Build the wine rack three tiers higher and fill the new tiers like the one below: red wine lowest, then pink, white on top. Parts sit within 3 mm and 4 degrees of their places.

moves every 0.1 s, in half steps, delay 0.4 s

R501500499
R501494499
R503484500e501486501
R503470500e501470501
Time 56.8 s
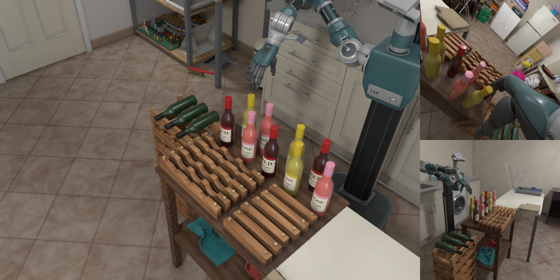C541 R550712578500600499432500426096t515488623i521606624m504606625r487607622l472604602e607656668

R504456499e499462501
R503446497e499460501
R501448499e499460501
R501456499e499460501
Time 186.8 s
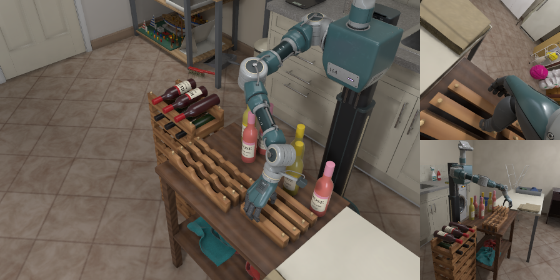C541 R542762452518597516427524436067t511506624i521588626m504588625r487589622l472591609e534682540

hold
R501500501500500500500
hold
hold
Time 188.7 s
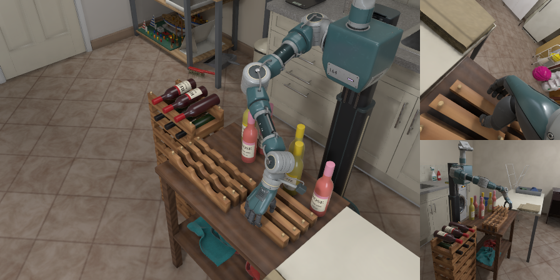C541 R542767451518597516427524436047t515515624i521578626m504577625r487577622l472578609e536686538

Rt500502500i500500499m500499500
R501502501t500504500i500498500m500498500
Rt500499500i500502500m500500501
R501502501
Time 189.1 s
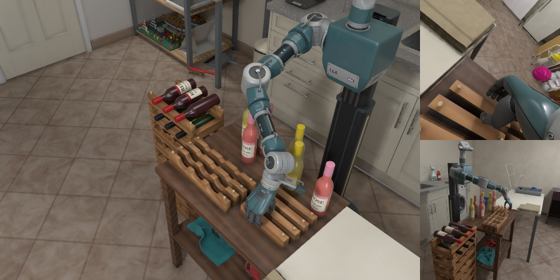C541 R542767451518597516427524436040t515518624i521572626m504573625r487573622l472575609e536687538

Rt500499500m500501500
R503500500
hold
hold
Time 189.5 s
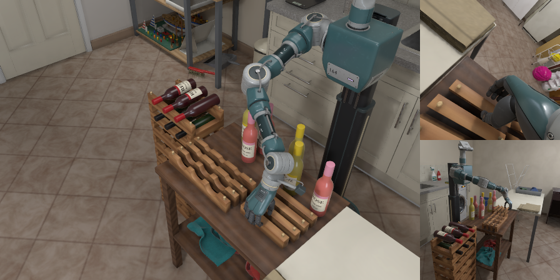C541 R542768451518597516427524436035t515522624i521571625m504572626r487573622l472575609e536687538

hold
R507498496
R511498491e511514494
R513500490e514518491
R513502490e514516494
R513498487e516514490
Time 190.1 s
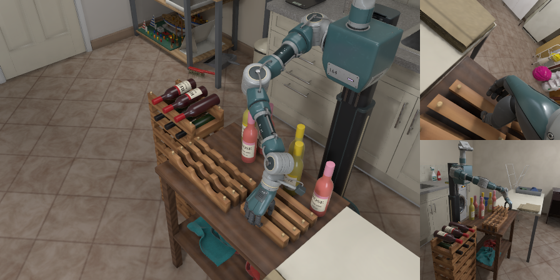C541 R542768451518597516427524436037t515521624i521572625m504573625r487573622l472575609e537687538

R514500489e517514489
R513500490e516514493
R513500490e516514493
R513500490e517514491
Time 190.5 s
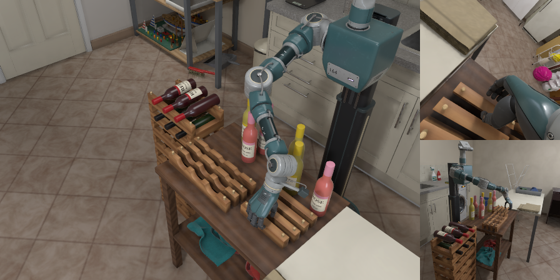C541 R544768449518597516427524436037t515521624i521572625m504573625r487573622l472575609e539690537

R513500490e516514493
Re511514497
R504500499
R501504501
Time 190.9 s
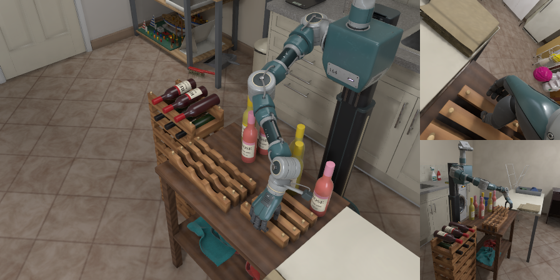C541 R546768446518597516427524436037t515521624i521572625m504573625r487573622l472575609e542692535

R501510501
R501520501
R501528501
R501526501
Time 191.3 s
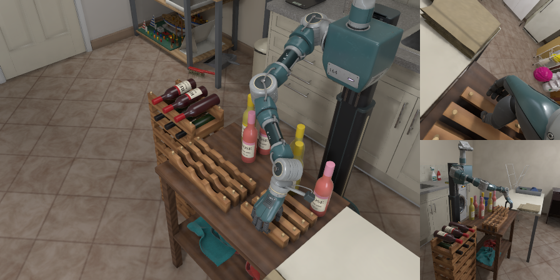C541 R547768445518597516427524436037t515521624i521572625m504573625r487573622l472575609e544695534

R501518501
R503510500
R501508501
hold
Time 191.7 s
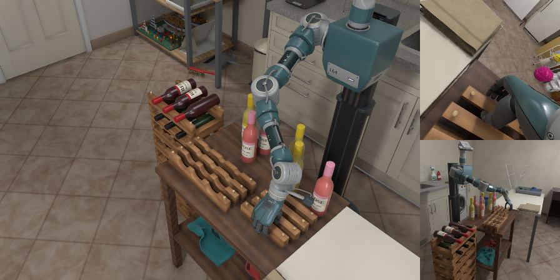C541 R547773445518597516427524436037t515521624i521572625m504573625r487573622l472575609e545697534

hold
hold
hold
hold
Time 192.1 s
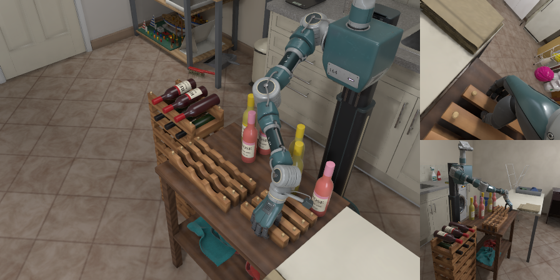C541 R547776445518597516427524436037t515521624i521572625m504573625r487573622l472575609e547699534

R503490500
R501482501
R501470501
R501464501
R501464501
R501472501
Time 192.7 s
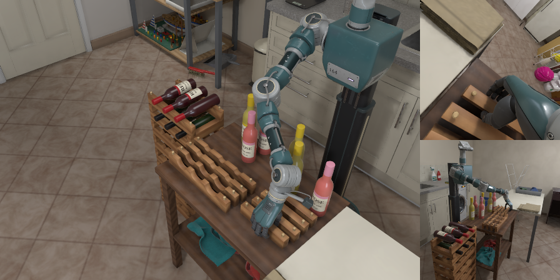C541 R547775445518597516427524436037t515521624i521572625m504573625r487573622l472575609e547699534

R501482501
hold
hold
hold
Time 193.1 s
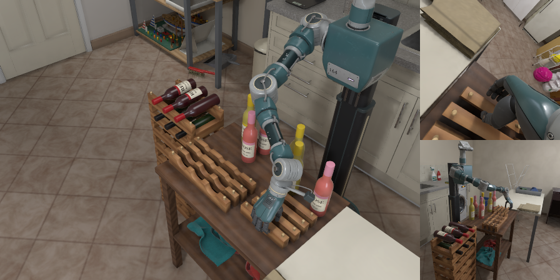C541 R547768445518597516427524436037t515521624i521572625m504573625r487573622l472575609e544696534

hold
R499488507504498504500
R492480514510496510500
R483482523516496516500
R482494527518494516500e506502494
R487504521514494511500e508510494
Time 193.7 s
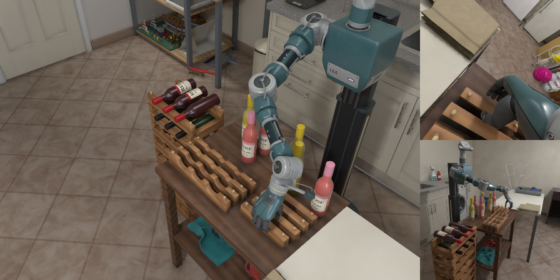C541 R547766445518597516427524436037t515521624i521572625m504573625r487573622l472575609e543695535

R494512514509496508500e510510496
R497508506
R501504501501500501500
hold
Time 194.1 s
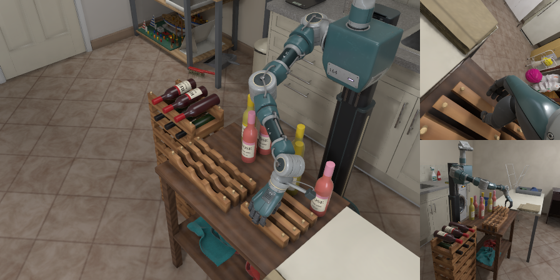C541 R543763450508596526427524436037t515521624i521572625m504573625r487573622l472575609e543693534

hold
hold
R508492494494502494500
R514486486490504490500
